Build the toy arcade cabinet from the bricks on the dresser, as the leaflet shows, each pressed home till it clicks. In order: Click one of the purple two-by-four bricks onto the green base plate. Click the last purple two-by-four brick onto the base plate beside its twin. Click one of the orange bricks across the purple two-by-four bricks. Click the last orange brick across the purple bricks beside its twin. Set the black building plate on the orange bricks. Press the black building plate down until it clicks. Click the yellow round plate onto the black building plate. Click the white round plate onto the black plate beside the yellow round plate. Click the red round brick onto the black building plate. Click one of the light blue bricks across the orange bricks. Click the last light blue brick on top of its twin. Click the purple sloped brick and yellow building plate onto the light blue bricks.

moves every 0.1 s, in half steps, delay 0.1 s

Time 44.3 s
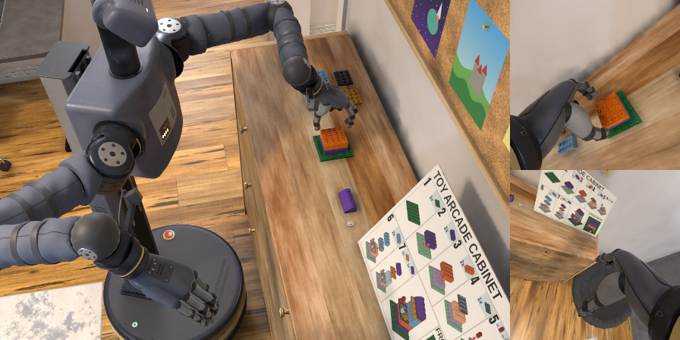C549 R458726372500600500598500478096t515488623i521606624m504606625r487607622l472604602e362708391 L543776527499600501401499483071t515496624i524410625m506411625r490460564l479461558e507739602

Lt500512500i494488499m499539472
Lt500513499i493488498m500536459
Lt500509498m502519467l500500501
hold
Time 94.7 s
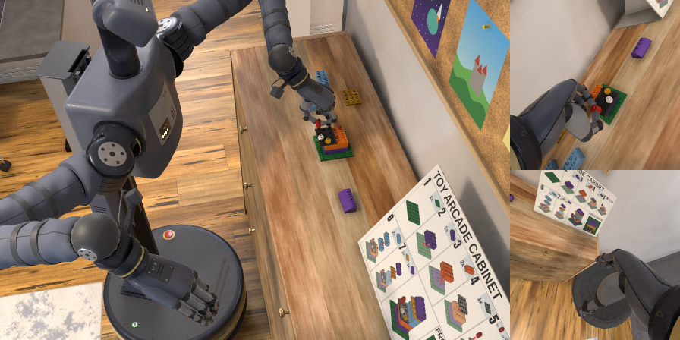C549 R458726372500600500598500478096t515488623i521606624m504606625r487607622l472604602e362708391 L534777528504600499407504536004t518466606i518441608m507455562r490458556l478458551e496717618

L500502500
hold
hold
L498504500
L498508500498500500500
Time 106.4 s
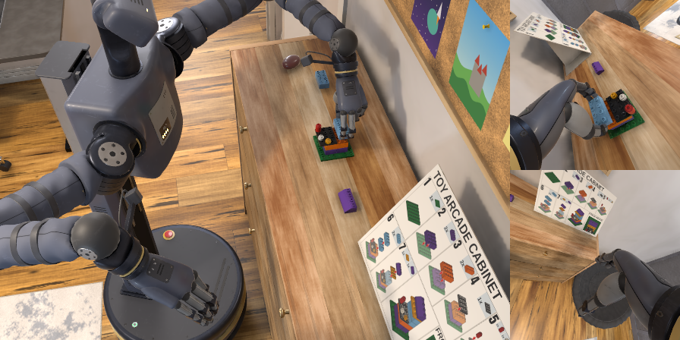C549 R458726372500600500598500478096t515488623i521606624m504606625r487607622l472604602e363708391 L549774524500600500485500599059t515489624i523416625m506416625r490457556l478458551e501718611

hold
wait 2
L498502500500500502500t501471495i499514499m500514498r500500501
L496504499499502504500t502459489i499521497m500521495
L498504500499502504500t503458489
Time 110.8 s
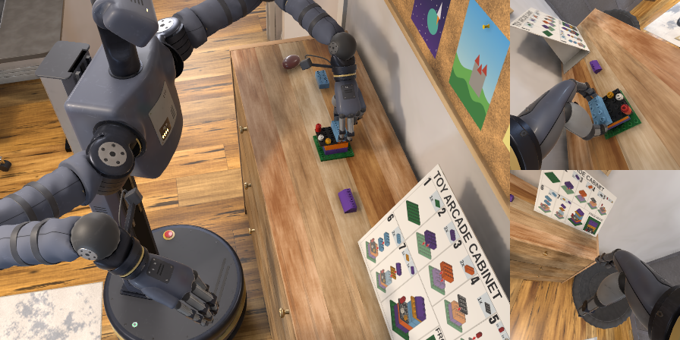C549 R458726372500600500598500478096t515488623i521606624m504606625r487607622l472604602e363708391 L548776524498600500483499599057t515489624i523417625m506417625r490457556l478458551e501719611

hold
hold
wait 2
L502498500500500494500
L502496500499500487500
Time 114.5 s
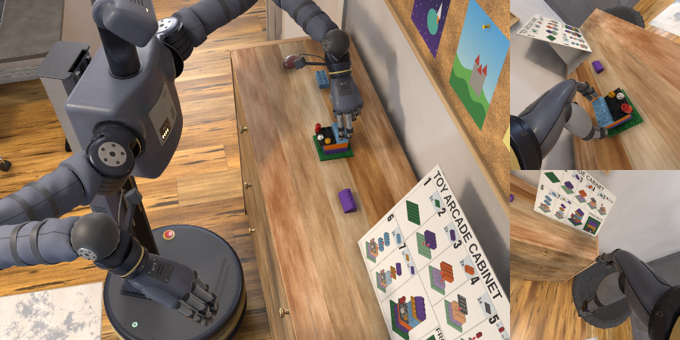C549 R458726372500600500598500478096t515488623i521606624m504606625r487607622l472604602e362708391 L548774526506600499482502598069t513496624i524411625m506411625r490458557l478459552e498718615

L487486623l500500503e437512569
L487498633499502504500m500501500r500501505l500500503e431522569
L489504631r500500502l500500502e433526559
L489510631501502504500t501499501r500500502e436522550
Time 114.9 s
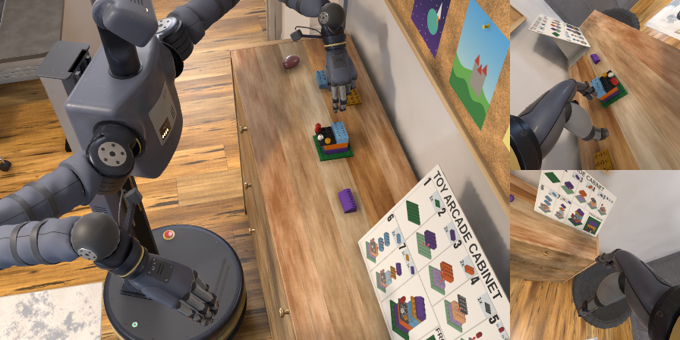C549 R458726372500600500598500478096t515488623i521606624m504606625r487607622l472604602e363708391 L545769550504600499483502599071t514497624i523410625m506411625r490460564l478460557e485720629

L490516629503504505500
L491522624l501500501
L491528615501502502500
L491532593
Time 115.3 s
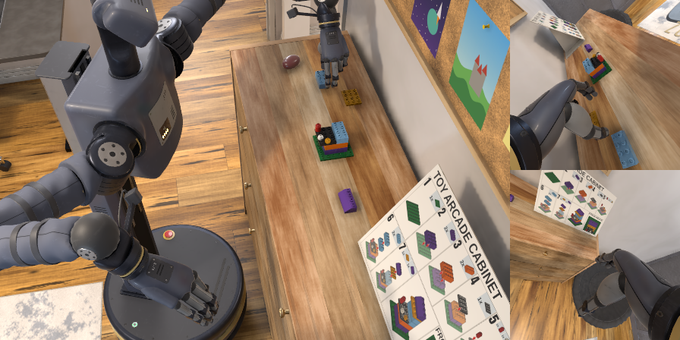C549 R458726372500600500598500478096t515488623i521606624m504606625r487607622l472604602e363708391 L543772577502600499485501599070t515496625i523410625m506411625r490460566l479460559e472725638

L494534564501502502500
L497530536
L500524516
L501518504
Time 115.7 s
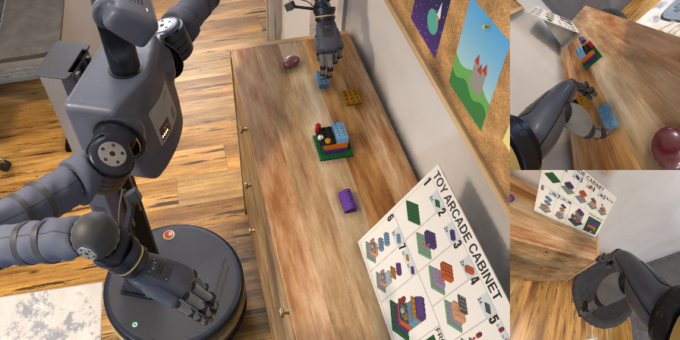C549 R458726372500600500598500478096t515488623i521606624m504606625r487607622l472604602e363708391 L541779592500600500486500599070t515496625i523410625m506411625r490460566l479460559e467728641

L500512502
L500506500
L500504500
hold
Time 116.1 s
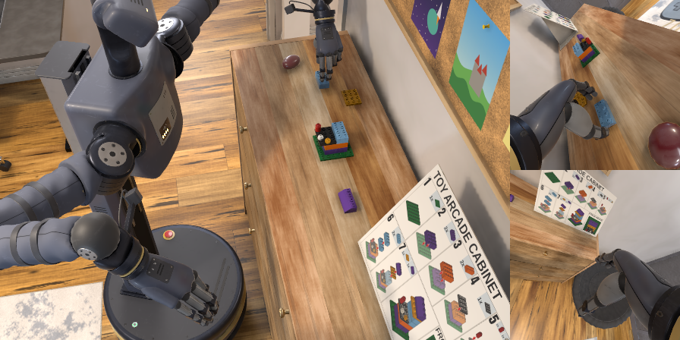C549 R458726372500600500598500478096t515488623i521606624m504606625r487607622l472604602e363708391 L541782593500600500486500599070t515496625i523410625m506411625r490460566l479460559e467729641

hold
hold
L502508499
L505516497
L503522497
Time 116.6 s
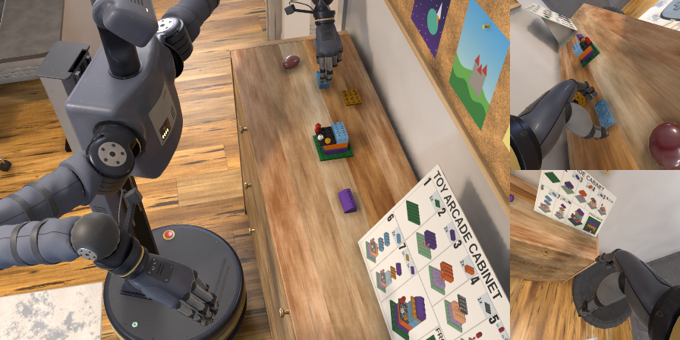C549 R458726372500600500598500478096t515488623i521606624m504606625r487607622l472604602e363708391 L541783593500600500486500599070t515496625i523410625m506411625r490460566l479460559e467729641

L502524499
L500522500
L500516500
L500510500
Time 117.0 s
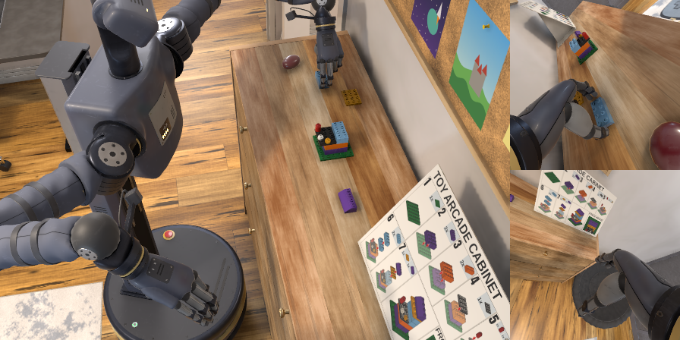C549 R458726372500600500598500478096t515488623i521606624m504606625r487607622l472604602e363708391 L542788593500600500486500599070t515496625i523410625m506411625r490460566l479460559e468729641

L500506500
hold
hold
hold
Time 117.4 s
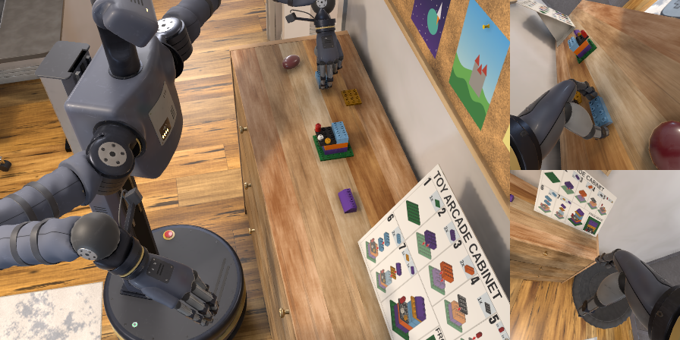C549 R458726372500600500598500478096t515488623i521606624m504606625r487607622l472604602e363708391 L542789593500600500486500599070t515496625i523410625m506411625r490460566l479460559e468730641

Lt500494499i500510500m500508500
Lt500491499i500512500m500512500
Lt500490500i500506500m500506500
Lt500497500i500501500m500500499
Lt500490500i500503500m500502499r500500498l500500499
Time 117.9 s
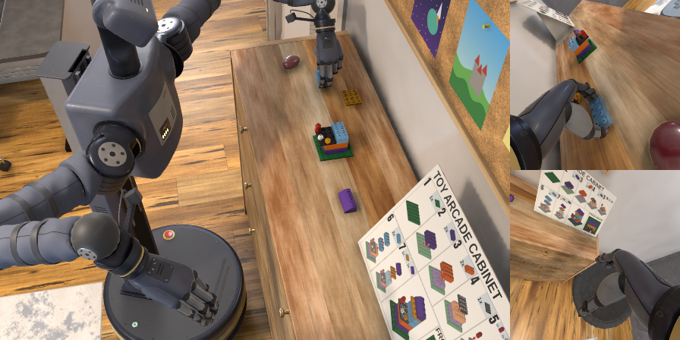C549 R458726372500600500598500478096t515488623i521606624m504606625r487607622l472604602e363708391 L542789593500600500486500599060t515493624i524418625m506417626r490460566l479460559e468730641

Lt501484499i499508500m500507499r500500497l500500497
L500492498t501482499i499509500m500509499
L500476498t501482498i499510499m500510498r500500497l500500498
L500458484r500500497l501500498
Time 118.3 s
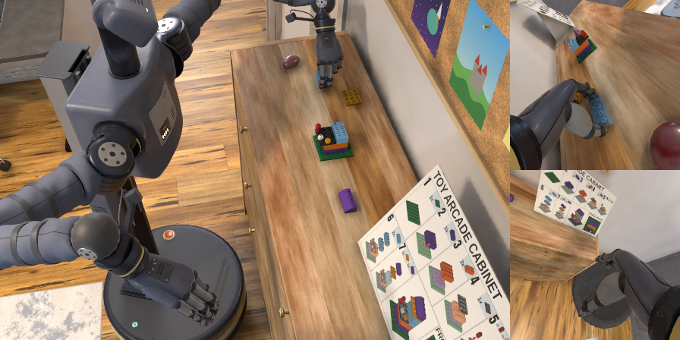C549 R458726372500600500598500478096t515488623i521606624m504606625r487607622l472604602e363708391 L542789593500600500486500599059t515491624i524417626m506417625r490460564l479460557e468729641

L502442459r500500497l501499498
L506436427t501481498m500509499r500500497l500499498e524478486
L509440399501498502500e543472476
L512450381r500499497l500500498e554468466
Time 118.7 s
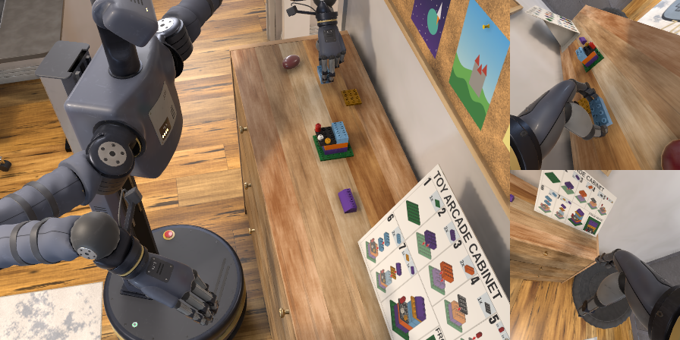C549 R458726372500600500598500478096t515488623i521606624m504606625r487607622l472604602e363708391 L542778584500600500486500599059t515491624i523418625m506417625r491460560l479459554e470727639

L512462373500498500500
L510470371t502481498l500499498
L511476369r499499499
L510484372498498500500e566472436
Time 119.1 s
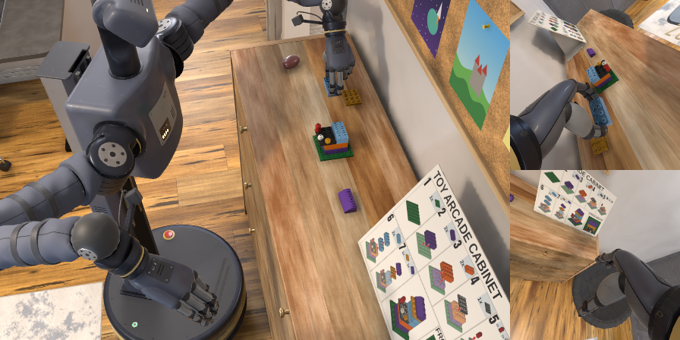C549 R458726372500600500598500478096t515488623i521606624m504606625r487607622l472604602e363708391 L545769558500600501485499599058t515491624i524418625m507417625r491459557l479459552e483721631

L510492379e560472433
L508498395t501481498r500499499
L506506419
L504510445
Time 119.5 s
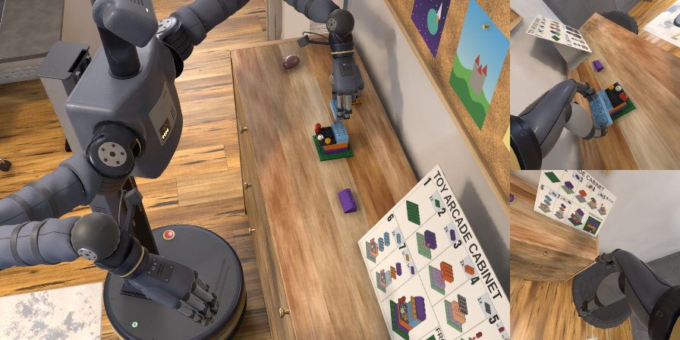C549 R458726372500600500598500478096t515488623i521606624m504606625r487607622l472604602e363708391 L547766532499600501484499599058t516491624i524418625m507417625r490458557l478458551e496715617

L504514470
L503512488
L501510496
L500508500
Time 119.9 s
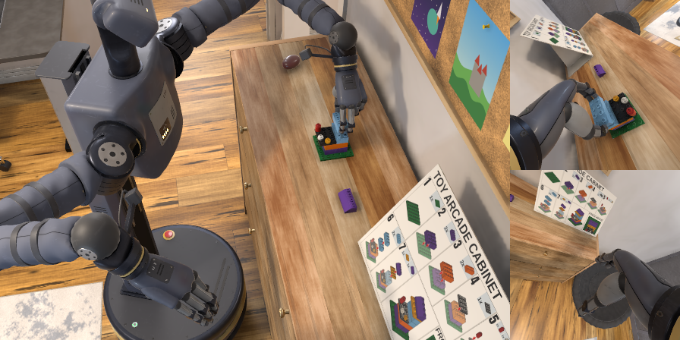C549 R458726372500600500598500478096t515488623i521606624m504606625r487607622l472604602e363708391 L548769524500600500484500599058t516491624i524418625m507417625r490458556l478458551e500716612

hold
hold
hold
L500502500500498502500t501470495i499515498m499514497r500499500
L500504500t503458490i499521497m499520495
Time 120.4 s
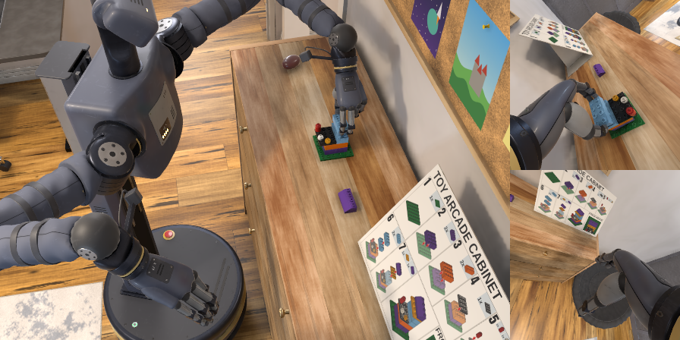C549 R458726372500600500598500478096t515488623i521606624m504606625r487607622l472604602e363708391 L548770524500600500484500599058t516491624i524418625m507417625r490458556l478458551e501716612

L498504500500500502500t503457489i499522497
Lt503457488i498523496m500521494
hold
hold
hold
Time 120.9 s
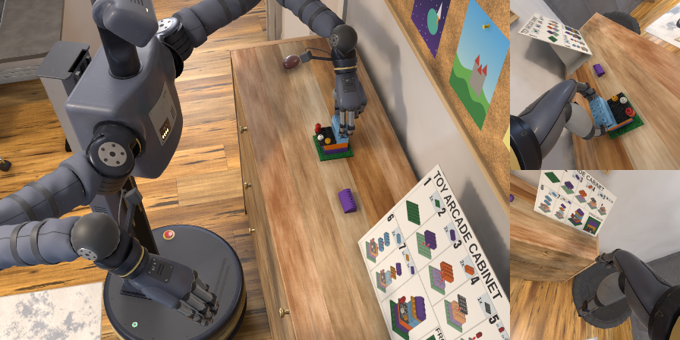C549 R458726372500600500598500478096t515488623i521606624m504606625r487607622l472604602e363708391 L548771524498600500484500599057t515490624i524418625m507418625r490457556l478458551e501717611

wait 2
L500504502
L500506502500498502500
L500506502
L502506500
L500508500
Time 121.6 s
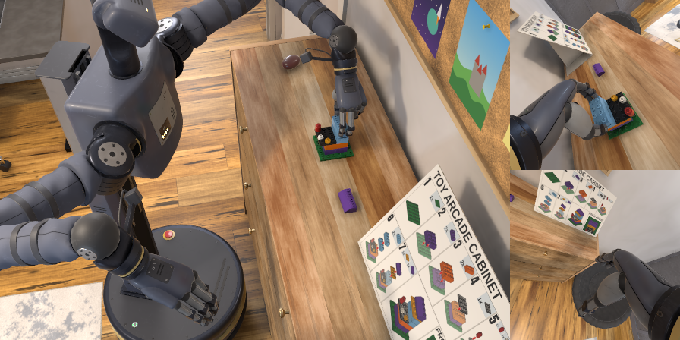C549 R458726372500600500598500478096t515488623i521606624m504606625r487607622l472604602e363708391 L548772524498600499483500598057t515490624i524418625m507418625r490457556l478458551e501717612

L500510500
L500518500
L500526500e503502497
L500530502
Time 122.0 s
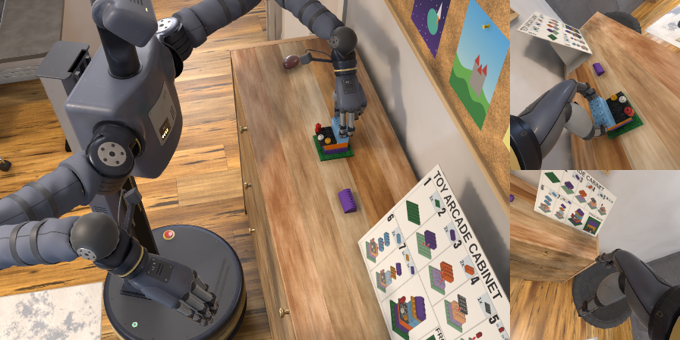C549 R458726372500600500598500478096t515488623i521606624m504606625r487607622l472604602e363708391 L548773524498600499482501598057t515490624i524418625m507418625r490457556l478458551e501718612

L500534502
L501532502
L500530502
hold
hold
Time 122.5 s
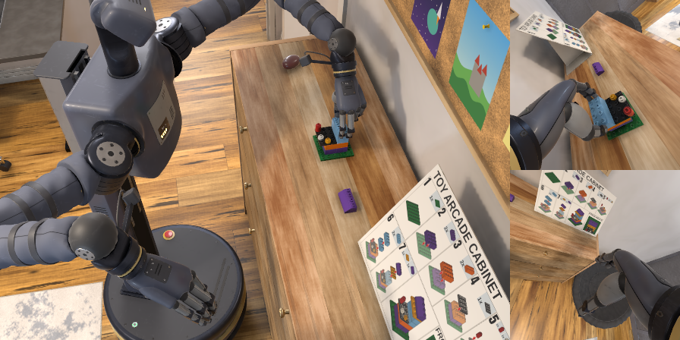C549 R457726372500600500598500478096t515488623i521606624m504606625r487607622l472604602e362708391 L548774524499600499482501598057t515491624i524419625m507419624r490457556l478458551e501717611

L500516502t502477497i499511499m499511498
L500504502t500499500i500500501m500500501
L501502502t500502500i500499500m500499500
L499500504t500502500i500498500m500498500
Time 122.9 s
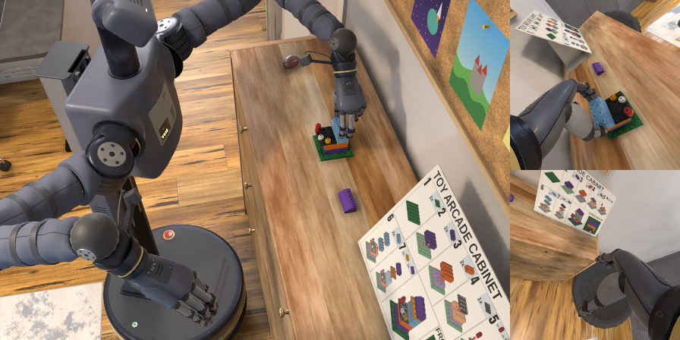C549 R458726372500600500598500478096t515488623i521606624m504606625r487607622l472604602e362708391 L548773524498600499483500598060t515493624i524418625m506417625r490457556l478458551e501717611

L499486504t500503500i500497500m500497500
L499470496t500507500i500492500m500492500r500501502l500501501
L502460469t500504500i500494500r500502504l500502504
L502464436t500501500i500497500m500497500r500501503l500501503e522472454
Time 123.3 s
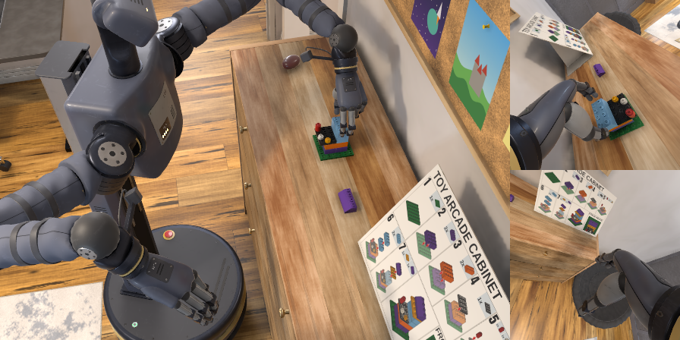C549 R458726372500600500598500478096t515488623i521606624m504606625r487607622l472604602e362708391 L548769523498600499483500598072t515498624i524411625m506411625r490458557l478459552e501716611

L502480403500500498500t500498500m500501500r500501506l501501505e532472430
L502498381t500498500l501501504e540480407
L502516372500498498500t500498500r500501505l501501504e541494395
L503528375r500500502l500500502e534498393
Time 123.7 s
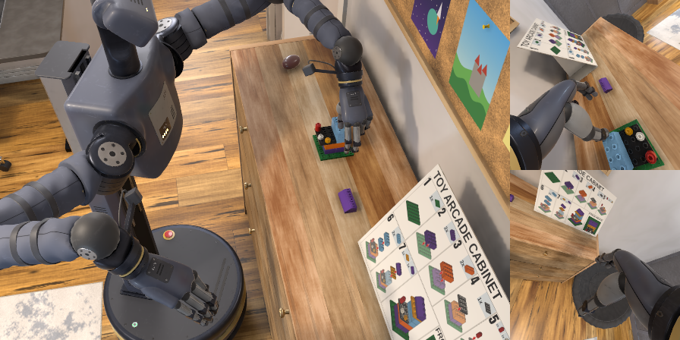C549 R458726372500600500598500478096t515488623i521606624m504606625r487607622l472604602e362708391 L549766502498600500483500598072t515497624i524410625m506411625r490459564l479461558e507711597

L503540385r500500502
L501548397
L500550426499498496500
L502548453
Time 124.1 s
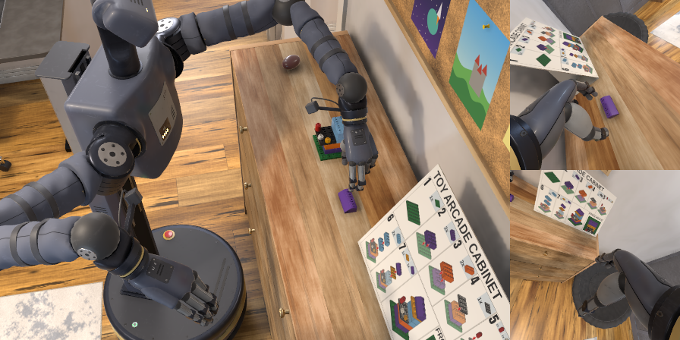C549 R458726372500600500598500478096t515488623i521606624m504606625r487607622l472604602e363708391 L549775478498600500482500598071t515496624i524410625m506411625r490460566l479461559e514714575

L501540480
L501528494
L500518500500500500500
L500510500
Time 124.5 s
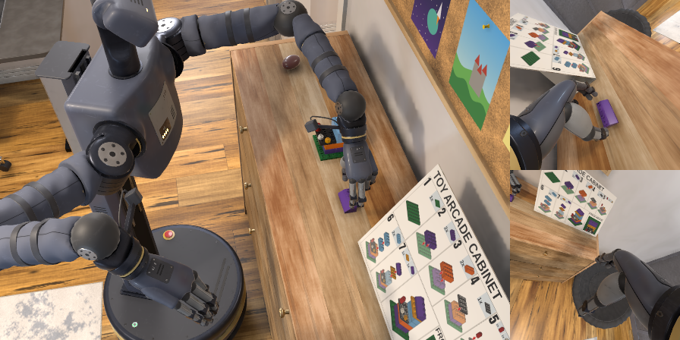C549 R458726372500600500598500478096t515488623i521606624m504606625r487607622l472604602e363708391 L550782474500600500481500598071t515496624i524410625m506411625r490460566l479461559e515718569

L500506500
L500504500
hold
hold
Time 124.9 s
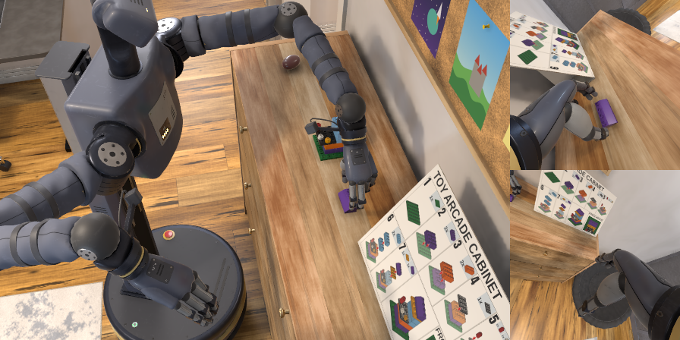C549 R458726372500600500598500478096t515488623i521606624m504606625r487607622l472604602e363708391 L550784474500600500481500598071t515496624i524410625m506411625r490460566l479461559e515719568

hold
L498508500500502500500e501500496
L497516497e501506494
L497524497500502500500e501510496
L498526500500502500500
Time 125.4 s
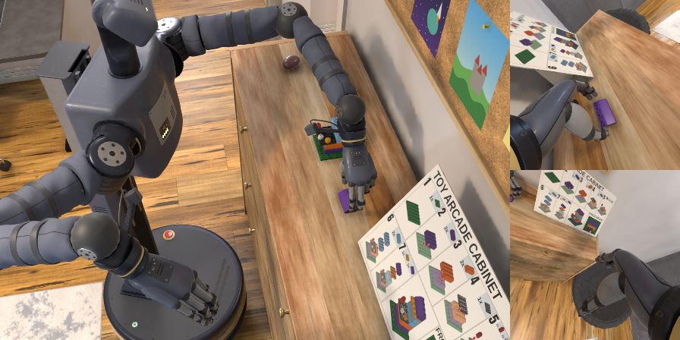C549 R458726372500600500598500478096t515488623i521606624m504606625r487607622l472604602e362708391 L549785473500600500482500598071t515496624i524410625m506411625r490460566l479461559e515719568

L500520500
L500516500
L500510500
L500506502
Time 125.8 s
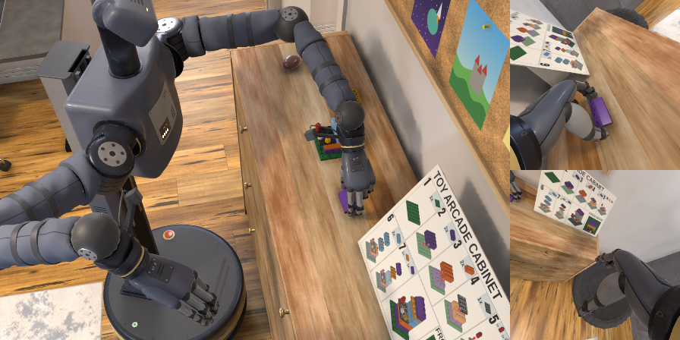C549 R458726372500600500598500478096t515488623i521606624m504606625r487607622l472604602e362708391 L549790473500600500483500599071t515496624i524410625m506411625r490460566l479461559e516722567

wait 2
L500500500
hold
Lt500494500i500504500m500504500
Lt500488500i500512500m500511500
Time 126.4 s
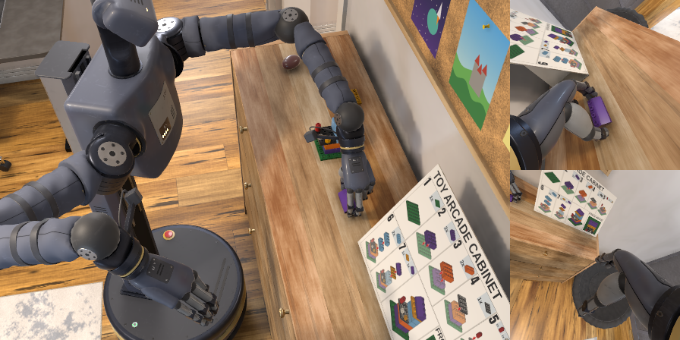C549 R458726372500600500598500478096t515488623i521606624m504606625r487607622l472604602e362708391 L549791473500600500483500599070t515496624i524410625m506411625r490460566l479461559e516723567

Lt500494500i500502500m500502500r500500499
Lt501489500i500503500m500504500r500500497l500500498
Lt501482499i499506500m500506499
Lt501482499i499508500m500509499r500500497l501500497
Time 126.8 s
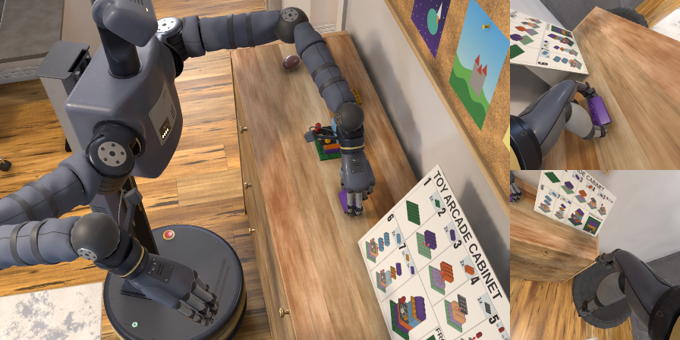C549 R458726372500600500598500478096t515488623i521606624m504606625r487607622l472604602e362708391 L549791473500600500483500599060t515490624i524415625m507415625r490460564l478461558e516722567

L500498500t501482498i499510499m500510498r500500497
L500484502t501483498r500500497l501499498
L501466504r500500497l500499498
L503442519r500500497l500500498
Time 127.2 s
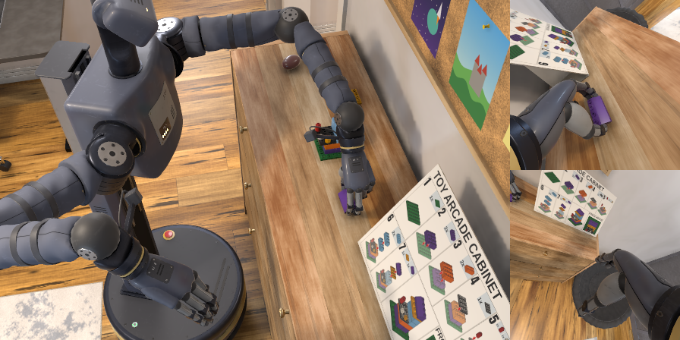C549 R458726372500600500598500478096t515488623i521606624m504606625r487607622l472604602e362708391 L549790473500600500483500599059t515489624i523415625m507415625r490460561l479460556e516722568

L505426538t501482498m499509499l500500498e493462537
L511422571r500499497l500499498e486456564
L515432601
L519446620
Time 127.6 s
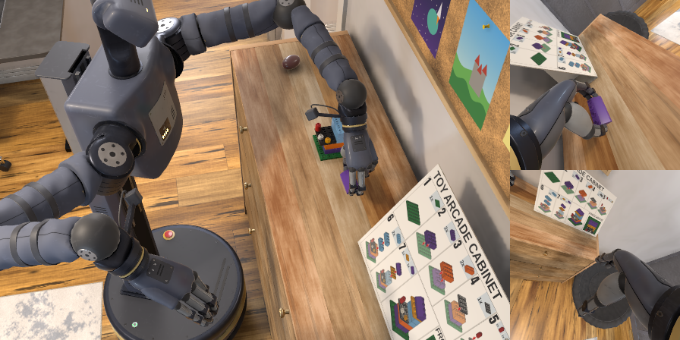C549 R458726372500600500598500478096t515488623i521606624m504606625r487607622l472604602e363708391 L550776481500600500483500599059t515489624i523416625m506416625r491459558l479460553e514714576

L519462627t500482498i500509500m500509499r499499499l500499499e473496598
L521476629e467502595
L521484629e465510588
L518494631e462518583
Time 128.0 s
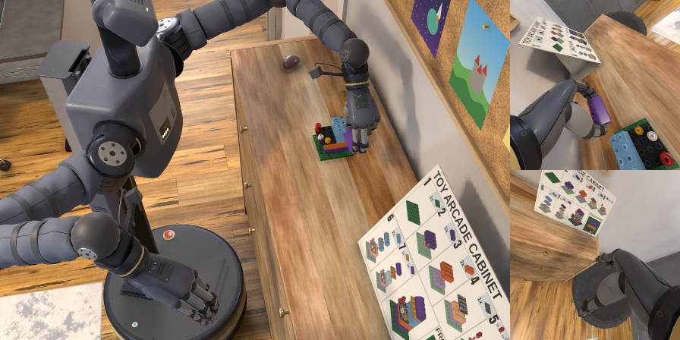C549 R458726372500600500598500478096t515488623i521606624m504606625r487607622l472604602e362708391 L554766508500600500483500598059t515489624i524416625m506416625r490458556l478458551e508713597

L520500631e460520576
L520510633e460522568
L520516631e460520560
L521524629e464524551
